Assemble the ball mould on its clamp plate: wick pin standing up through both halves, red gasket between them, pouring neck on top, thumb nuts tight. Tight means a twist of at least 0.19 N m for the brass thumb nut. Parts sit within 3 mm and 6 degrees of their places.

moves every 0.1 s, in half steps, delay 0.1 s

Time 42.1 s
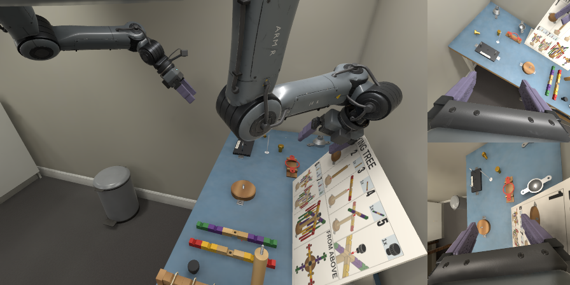C532 R576592394475582551592537486094e515541345 L478577459563577494504489401094e377516416

hold
B500500503
B500500509
B500500518
B499500528
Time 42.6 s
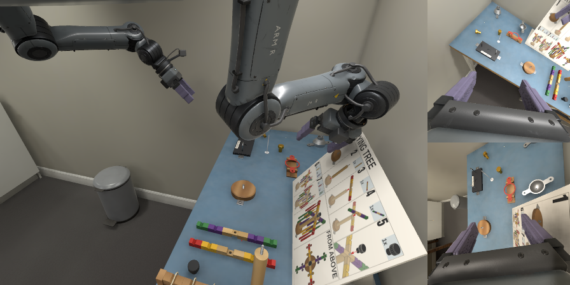C532 R575592396474582550592537488094e515541346 L476577459563577496506489401094e376516415

B499500537
B499500545
B499499552
B499499559
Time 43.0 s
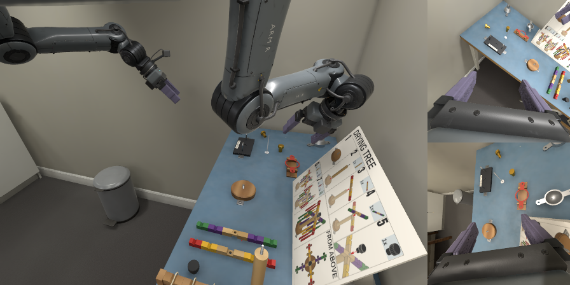C532 R566592409468582547593537499094e513541352 L460577460564577503518489402094e368516406

B499500565
B499500570
B499499574
B499499577
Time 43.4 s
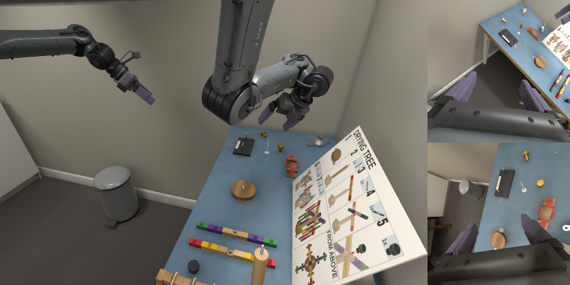C532 R547592429459582539591537518094e508541361 L433577457561577516538489408094e355516385

B498500579
B498500579
B499499578
B499499577
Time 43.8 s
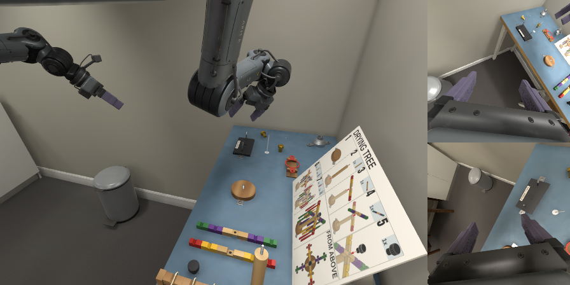C532 R521592446451582528584537540094e500541372 L404577446556577531559489420094e345516358

B499499575
B499500571
B499500566
B499500560
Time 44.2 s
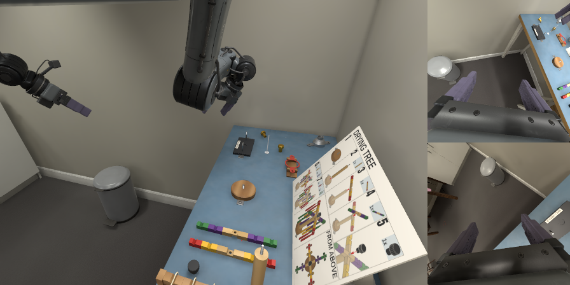C532 R494592457446582516573537558094e489541379 L380577430547577543576489435094e342516330

B499500554
B499499547
B499499538
B499500530
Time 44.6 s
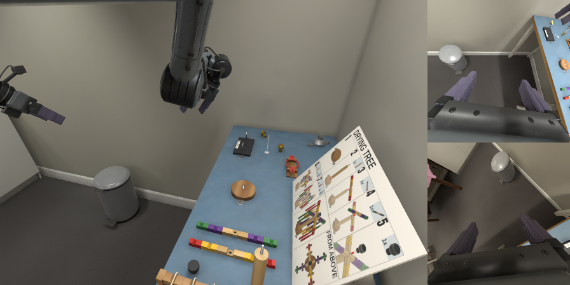C532 R473592461444582507563537569094e481541383 L365577415540577550585489448094e344516310

B500500521
B500500512
hold
hold
